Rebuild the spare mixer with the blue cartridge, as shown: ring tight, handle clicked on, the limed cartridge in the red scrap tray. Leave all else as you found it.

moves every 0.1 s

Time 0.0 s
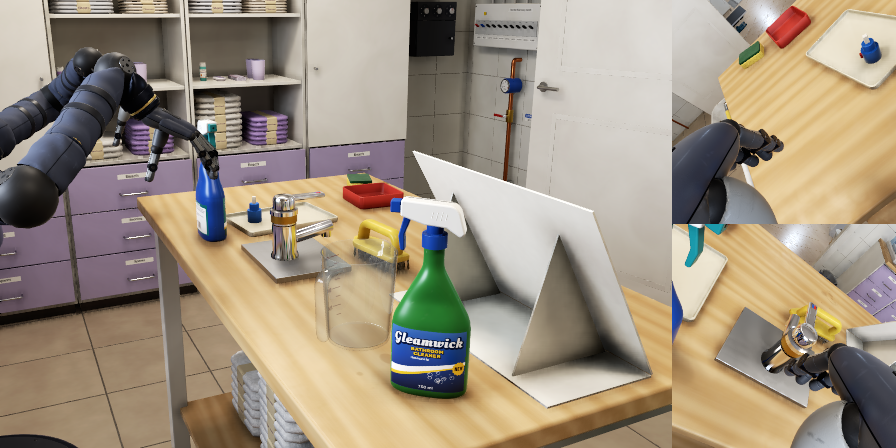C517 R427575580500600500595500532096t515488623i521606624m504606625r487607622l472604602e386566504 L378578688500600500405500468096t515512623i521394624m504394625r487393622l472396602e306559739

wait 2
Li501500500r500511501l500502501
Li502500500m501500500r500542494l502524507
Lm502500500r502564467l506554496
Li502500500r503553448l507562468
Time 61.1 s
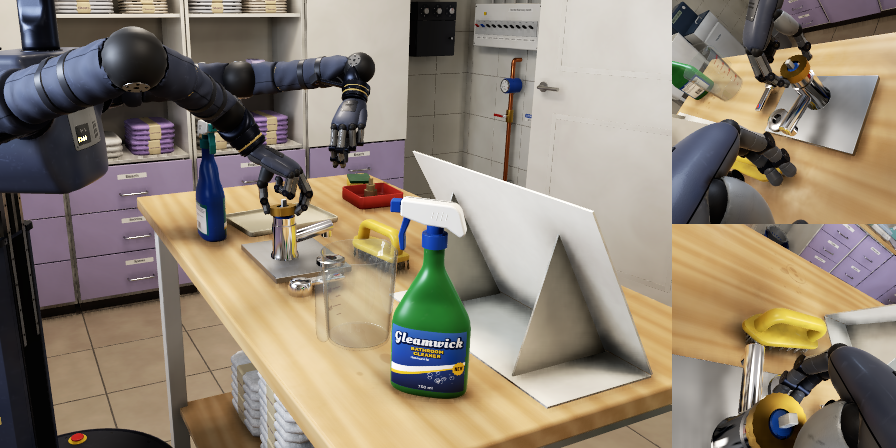C517 R476595590501600500600499498047t515513625i523575625m506575625r490543556l478542551e428517519 L506580641500600500525500597038t515479624i524427626m506427625r490460566l478461560e443541690

hold
hold
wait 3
L503501500
hold
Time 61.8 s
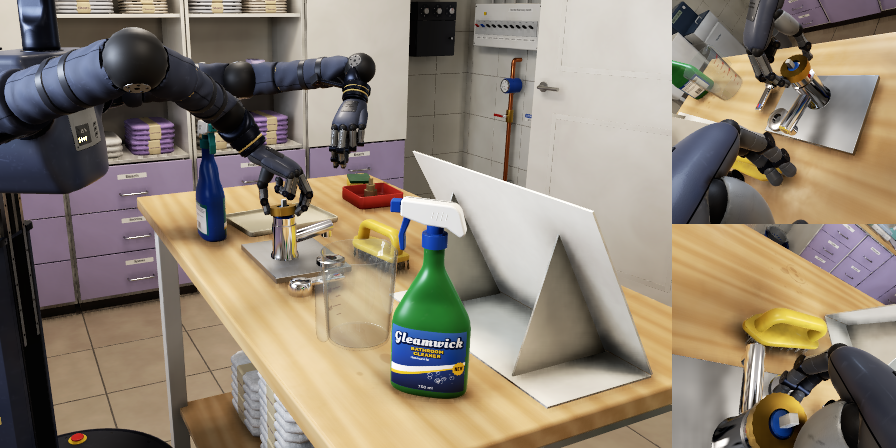C517 R476595590501600500600499498047t515513625i523575625m506575625r490543556l478542551e428517519 L506581641500600500525500597038t515479624i524427626m506427625r490460566l478461560e443541690

hold
hold
hold
R499504499
R499501499
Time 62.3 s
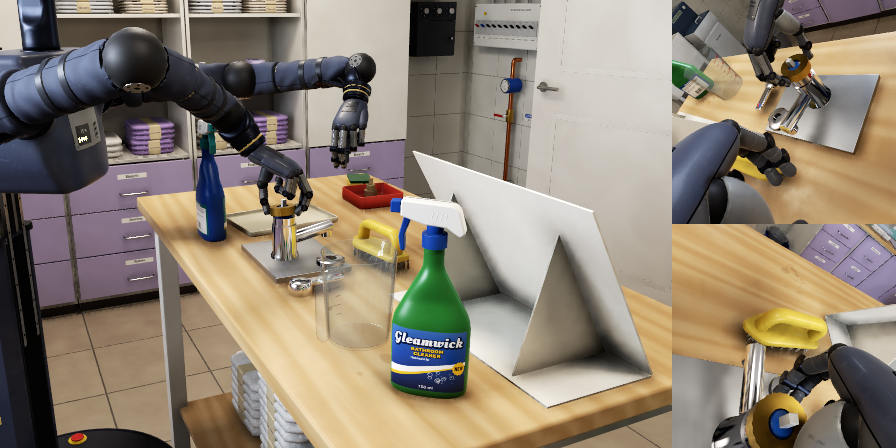C517 R476595590501600500600499498047t515513625i523575625m506575625r490543556l478542551e428517519 L506581641500600500525500597038t515479624i524427626m506427625r490460566l478461560e443541690

R500501499500500501500
R501501500
hold
R499502501
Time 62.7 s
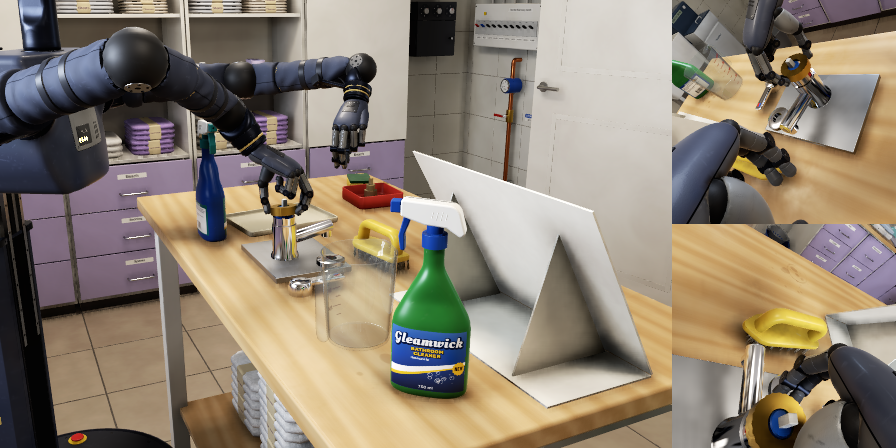C517 R477595590500600500600500498047t515513625i524575625m506575625r490543556l478542551e428517519 L507581641500600500525500597038t515479624i524427626m506427625r490460566l478461560e443541690

R498502501
R498502500
R498502499
R498502498
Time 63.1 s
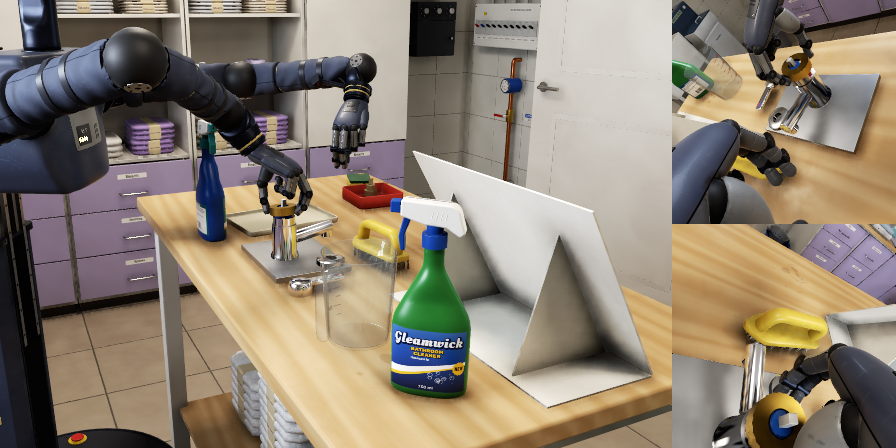C517 R476595590500600500600500498047t515513625i524575625m506575625r490543556l478542551e428517518 L507581641500600500525500597038t515479624i524427626m506427625r490460566l478461560e443541690

R499502498
R500502498
R501503498
Re500498501
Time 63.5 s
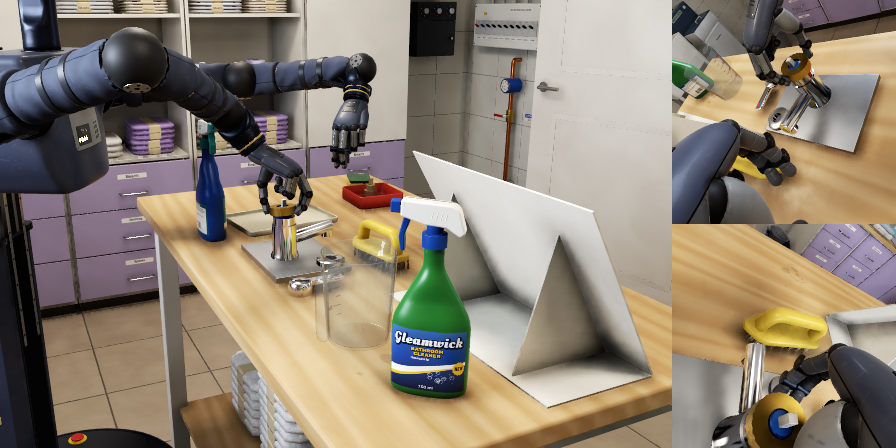C517 R476595590500600500600500499047t515513625i524575625m506575625r490543556l478542551e428517518 L507581642500600500525500597038t515479624i524427626m506427625r490460566l478461560e443541690

R501503499
R501503501
R500504500
R498504500
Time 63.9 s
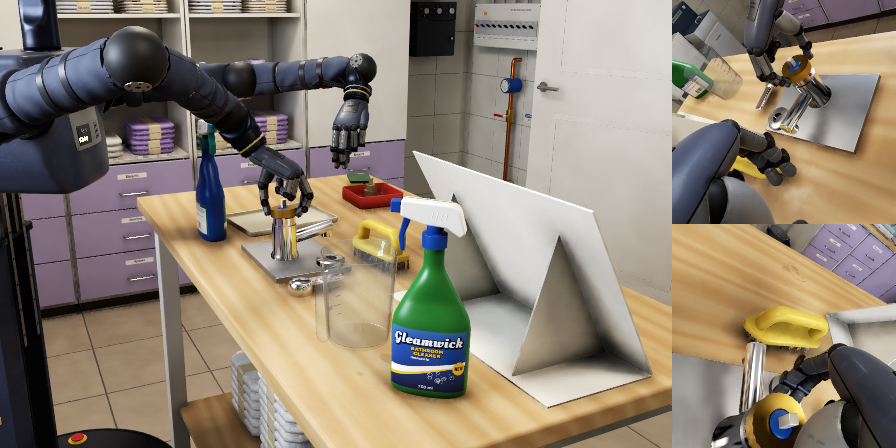C517 R477596590500600500600500498047t515514624i524575625m506575625r490543556l478542551e428517519 L507581641500600500525500597038t515479624i524427626m506427625r490460566l478461560e443541690

R498504500
R499504500
hold
hold
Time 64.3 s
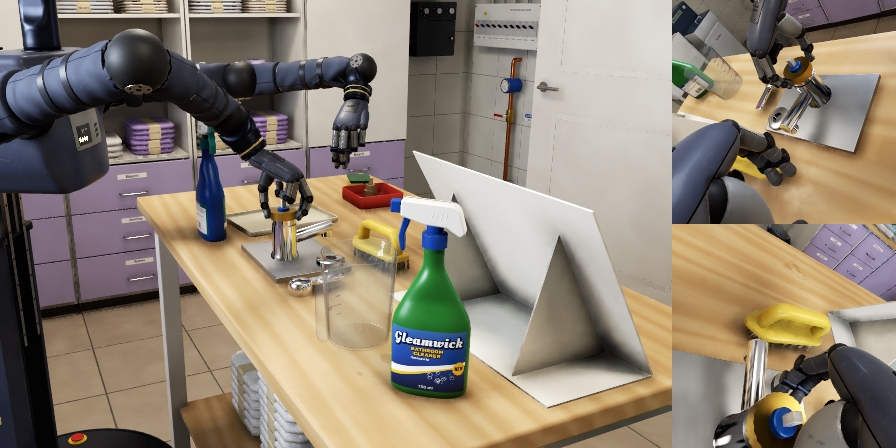C517 R476597590500600500600500498047t515514624i524576625m506576626r490543556l478542551e428518519 L507581641500600500525500597038t515479624i524427626m506427625r490460566l478461560e443541690

hold
R499500501500522500500
R499499501500545500500e516500538
R499499501500554500500
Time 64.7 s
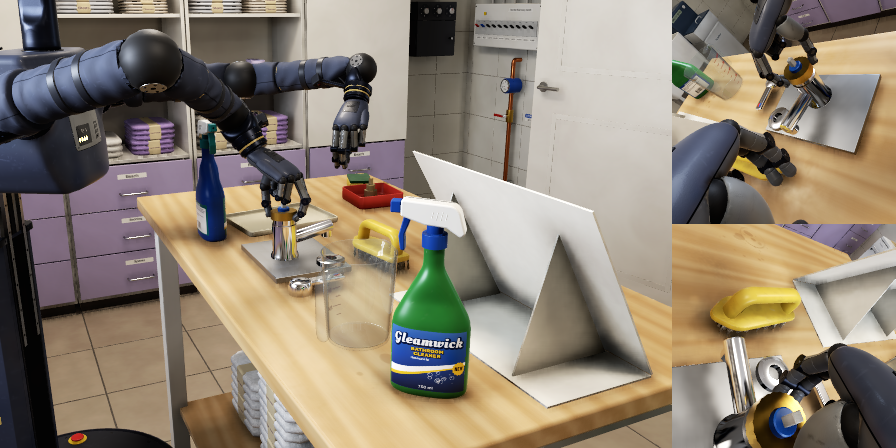C517 R476597590500600501590501457047t515514624i524576625m506576626r490543556l478542551e431518526 L507581641500600500525500597038t515479624i524427626m506427625r490460566l478461560e443541690

R499499501499552500500t501517497i500491498m500492498e514505542
R499499501499535500500t500506500i500497500m500497500
R502498501500515500500t500499500i500501500m500501500
R517497500500498500500t501497500i499502500m500501500
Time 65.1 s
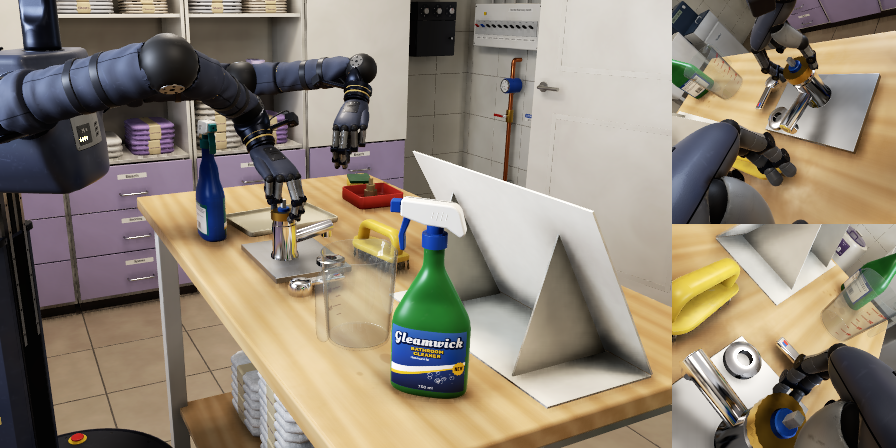C517 R477597590500600501566501424051t513512625i524577626m506577626r490543556l478542551e435520538 L507581641500600500525500597038t515479624i524427626m506427625r490460566l478461560e443541690

R532497498500487500500t501497500i500503500m500503499
R534498491500482500500t502499500i500505500m500504500
R527499482500481499500m500504500e494498478
R513499476500481499500t497506500e490495470
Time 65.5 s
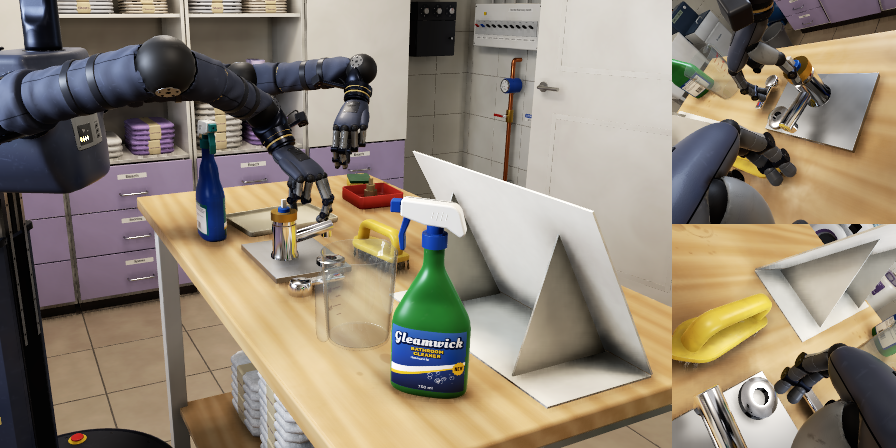C517 R490596587500600500583500444062t524504624i524582626m506581626r490543556l478542551e435521534 L507581642500600500525500597038t515479624i524427626m506427625r490460566l478461560e443541690

R498499475500481499500t492507500e488495467
R484500481499480500500t488504500
R475501492500479501500t482495500 L498498498
R473501509500479500500t485486500
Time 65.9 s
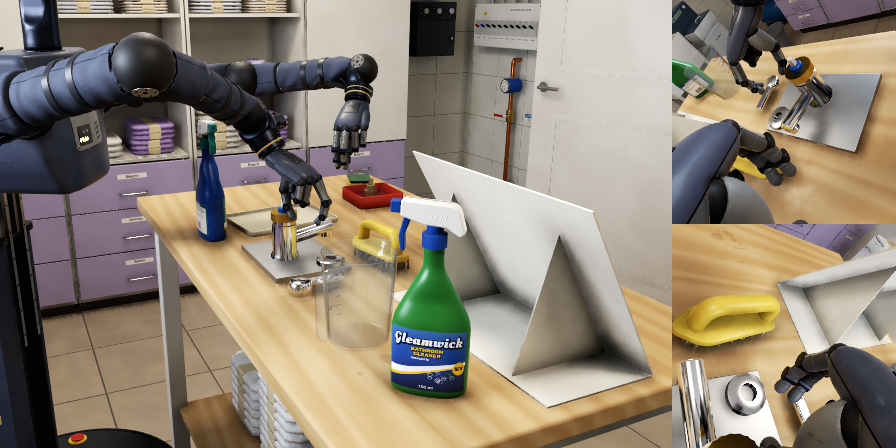C517 R485596581500600500595500468043t512524623i524582626m506582626r490543556l478542551e430519521 L507581641500600500525500597038t515479624i524427626m506427625r490460566l478461560e444541689

R477501525500479500500t491479501
R491501535500480500500t499481500e503498507
R505500536500481500500t506487500
R517500528500481500500t510496501 L501501502
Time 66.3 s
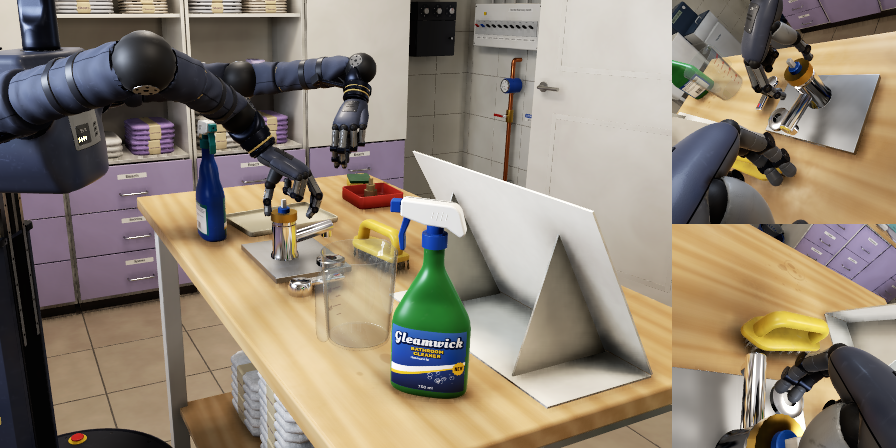C517 R481596594499600500600501498070t506497623i524582626m506582626r490543556l478542551e430518523 L506581641500600500525500597038t515479624i524427626m506427625r490460566l478461560e444541689

R525500516501481500500t512503501
R527500501501481499500t507508501
R523500487500481499500t500511501
R511501478500480499500t493511500e490502477
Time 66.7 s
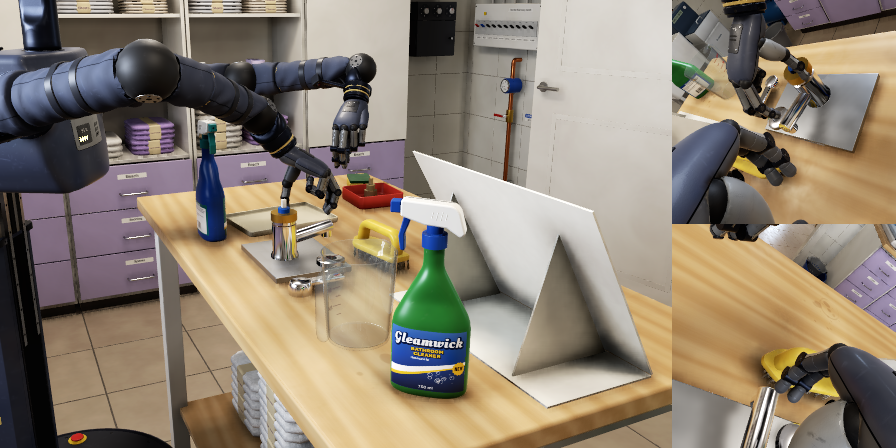C517 R490596597499600501597501525064t533504623i524582626m506582626r490543556l478542551e431522522 L507581642500600500525500597038t515479624i524427626m506427625r490460566l478461560e443541690

R499501474500480499500t484511501e486500472
R485502476499480499500t478502500e485500472
R473503485500479500500t481487501e485500474 L499499494
R467503502500479500500t486475502
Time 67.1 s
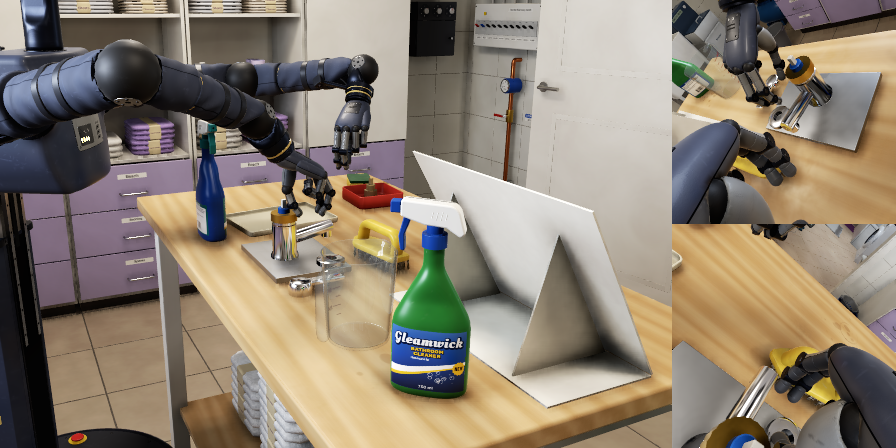C517 R485596589500600500586500551039t506528621i524582626m506582626r490543556l478542551e426521512 L508581641500600500525500597038t515479624i524427626m506427625r490460566l478461560e444541690

R468503520500480500500t497469503 L497498500
R480502532500480500500t506476501 L498498505
R497500535500480500500t511489501
R512500528501480500500t511499501 L502502503
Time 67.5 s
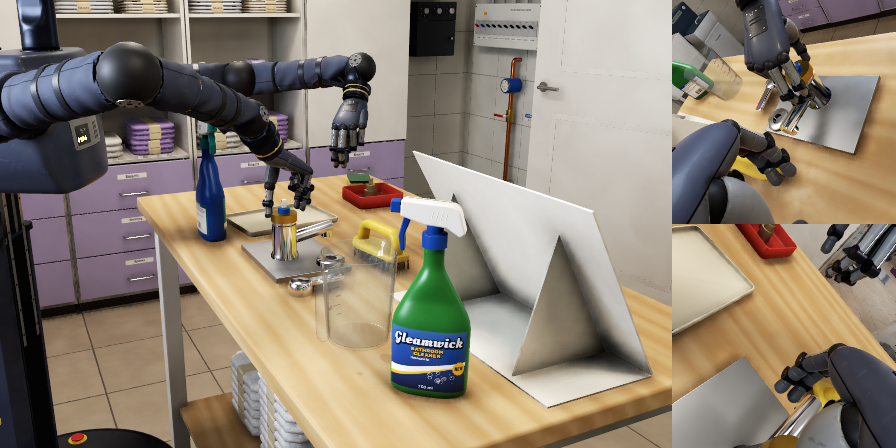C517 R478597601500600500567501574075t514492623i524582626m506582626r490543556l478542551e427522514 L506580641500600500525500597038t515479624i524427626m506427625r490460566l478461560e444541689

R521500517501481500500t506507501
R526500501501481499500t498512501
R526501487500480499500t492512500
R518502470500480499500t485509501
